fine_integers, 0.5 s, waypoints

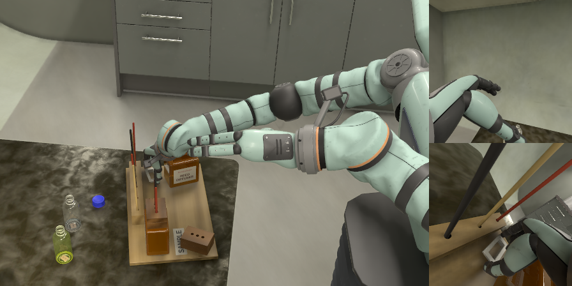R 644 -325 775, 2 1 -100, 55 -83 0, 34, tips 13 13 105, 13 84 106, 5 36 63. L 459 245 1310, 62 -57 -54, -77 -54 -33, 81, tips 13 10 103, 18 -89 104, 3 -89 105. Camera 451 961 1843, 2 -80 -60, -100 -5 3
64417,-32517,77466,-30040,-9049,-324,3413,1291,1334,10461,1319,8372,10559,522,3642,6267,45869,24516,130966,22059,-14114,14194,8060,1271,1026,10333,1784,-8897,10428,341,-8946,10526

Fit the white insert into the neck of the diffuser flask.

64415,-32517,77467,-30041,-9049,-322,3088,1282,1494,10461,1288,7872,10493,523,3643,6278,45884,24516,130960,22066,-14122,14192,8060,1270,1025,10334,1785,-8896,10429,342,-8945,10527
